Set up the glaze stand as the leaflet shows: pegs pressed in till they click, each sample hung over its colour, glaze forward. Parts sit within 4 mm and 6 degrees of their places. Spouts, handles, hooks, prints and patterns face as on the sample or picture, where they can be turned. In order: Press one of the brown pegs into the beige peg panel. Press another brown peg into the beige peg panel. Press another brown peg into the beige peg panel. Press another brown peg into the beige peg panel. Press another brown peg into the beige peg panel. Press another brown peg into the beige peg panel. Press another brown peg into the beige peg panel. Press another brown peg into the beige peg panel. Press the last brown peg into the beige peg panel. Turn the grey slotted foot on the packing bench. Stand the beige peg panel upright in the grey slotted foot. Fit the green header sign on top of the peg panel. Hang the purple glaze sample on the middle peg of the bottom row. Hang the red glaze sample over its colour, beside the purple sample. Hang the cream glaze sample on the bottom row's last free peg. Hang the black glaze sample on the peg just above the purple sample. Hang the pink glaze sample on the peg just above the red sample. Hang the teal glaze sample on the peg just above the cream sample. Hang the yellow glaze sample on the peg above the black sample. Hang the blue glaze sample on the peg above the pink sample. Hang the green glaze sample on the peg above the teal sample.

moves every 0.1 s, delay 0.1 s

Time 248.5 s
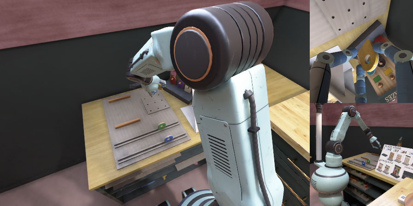C548 R503623389531580552531440574038t500483647i529515649m472514649e521523297

R541484542510514497500
R542484539510514497500
R538487532508511498500
R533491527506508498500
R524498521504505498500
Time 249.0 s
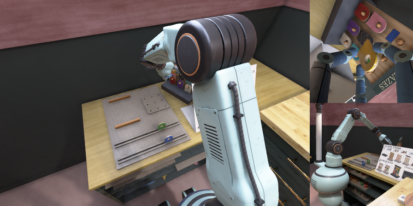C548 R525614411547570554545429554038t500483647i529515649m472514649e524529307

R516504516
R508504509
R503501503
hold
hold
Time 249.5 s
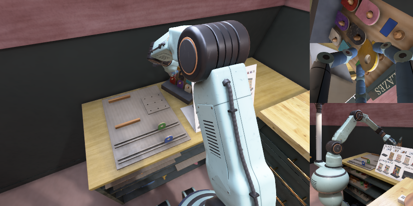C548 R532614418551568554546426550038t500483647i529515649m472514649e526532312

R504500505502499497500
R509501509503498495500
R511501511
R510499511
R509499509501500500500
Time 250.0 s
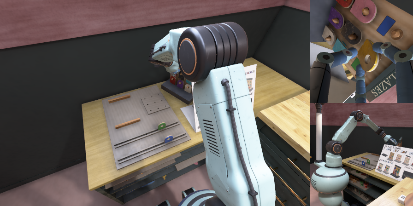C548 R536614421552564556542423548038t500483647i529515649m472514649e526534313

R507499507502500499500
R507502506508499493500
R507505506514499487500
R505506506518499485500
R504505506518499485500
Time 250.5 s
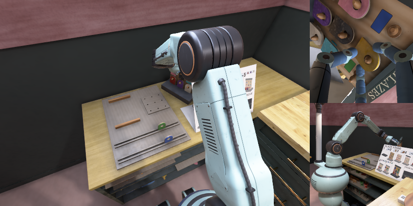C548 R540615425556555561536417542038t500483647i529515649m472513649e526536316

R502504504513499489500
hold
R499498499495500505500
R498496497485501514500
R498494497483500516500
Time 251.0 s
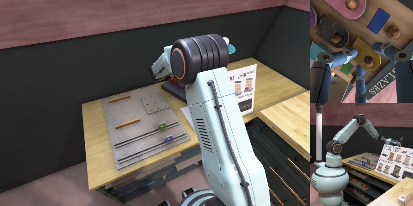C548 R542616427563532571520405524037t500483647i529515649m472513649e524540319

R498496498486500514500
R499499499492500508500
R499501500
hold
hold
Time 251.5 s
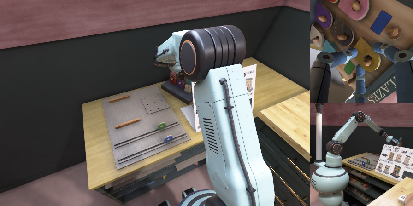C548 R540615426553559560539419544037t500483647i529515649m472513649e528535316

hold
hold
Ri506504500m494503500
Rm493504500
Ri506504500
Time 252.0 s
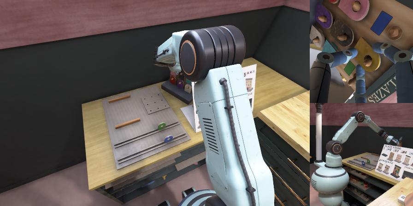C548 R540615426553559560539419544039t500483647i529515649m471514649e528536316

Ri504503499m495503499
Ri501501499m499502499
Ri499500499
Rm501500500
Rm501500500
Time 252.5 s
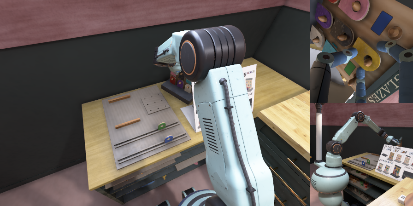C548 R540615426554559560539419544047t500483647i534519648m466518648e528536316

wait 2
R498498498
R496496496
R493494493
R490494490i500500499m500501499
R486494485m500502499
R484495481499500500500i500501499
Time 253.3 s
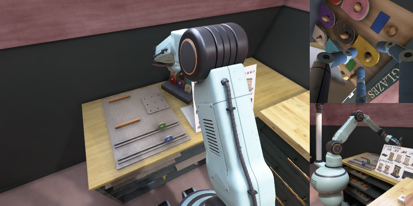C548 R537613423553559561539419544047t500483647i534519648m466518648e527533313

R485500477495498500500m499501499
R489507473491496499500
R493515467485494499500
R495522462480492499500
R496523459479490500500
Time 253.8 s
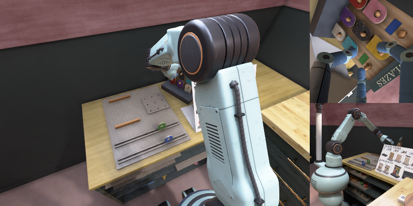C548 R530616409551566555535425556048t500483647i534520647m466519647e526528306

R496523456479489501500
R496522454479488502500
R495521454479487503500
R493519453480486504500
R492519450480486505500
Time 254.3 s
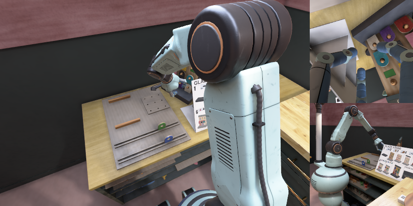C548 R528628385539584537520453586048t500483647i534520647m466519647e528521299

R492517449481485506500
R492515449482484507500
R491514448484484508500
R490513447485483509500
R490511445486482510500
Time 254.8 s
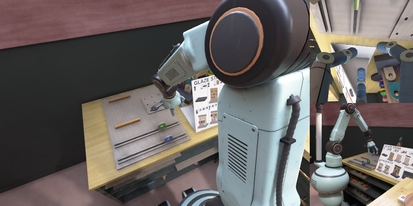C548 R522637356522596517495484599048t500483647i534520647m466519647e532515289

R490510445488482511500
R491509452491485510500
R493509461493488509500
R496513475495492506500
R499517489
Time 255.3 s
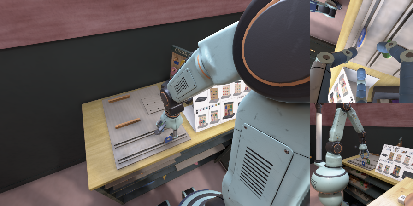C548 R517643329502600502468499595048t500483647i534520647m466519647e536511280

R500512497499499501500
hold
hold
hold
hold
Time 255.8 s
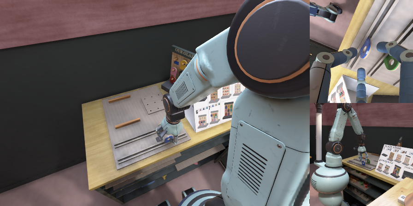C548 R517647326499600500465500593048t500483647i534520647m466519647e535512282

R501508502489499495500
R502515504479497491500
R502517504483498493500
R501515501492499497500
R501511498
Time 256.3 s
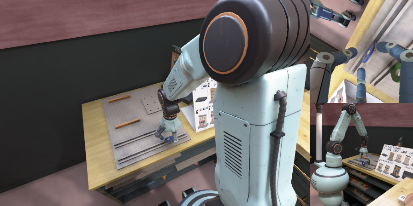C548 R518652326508598480463522590048t500483647i534520647m466519647e530519294

R501509499
R500507500
R500504500
hold
hold
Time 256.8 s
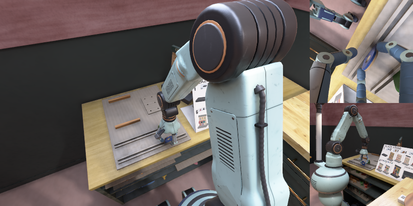C548 R518657326509597477463524590048t500483647i534520647m466519647e529521299

R500500500
hold
Ri494496500m506497500
Ri496498502m504498502
Ri496498502m504498502
Ri495497501m505498501
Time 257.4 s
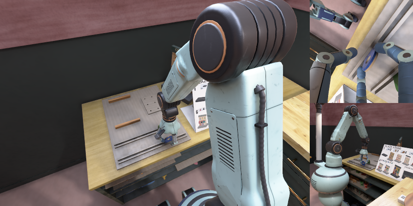C548 R518657326509597478463524590043t500483647i530518648m469518648e529521299

Ri493496500m506497500
Ri492495499m507496499
Ri491496498m507496499
Rm507498499
Ri492498498
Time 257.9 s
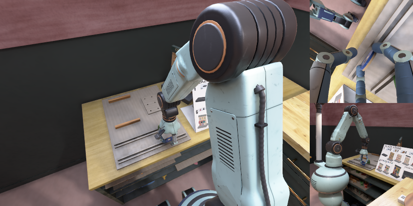C548 R518657326509597478463524590038t500483647i528514649m471514649e529521299

Rm508500499
hold
hold
R500497500
R500493500
R500488500
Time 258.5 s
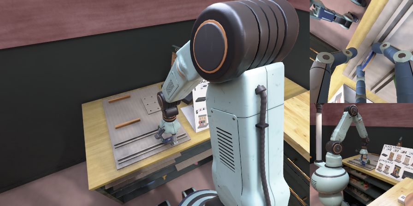C548 R518656326509597478463524590038t500483647i527514649m471515649e529521298

R500484500
R500480500
R499476502
R499473510502503499500
R499471521505507497500
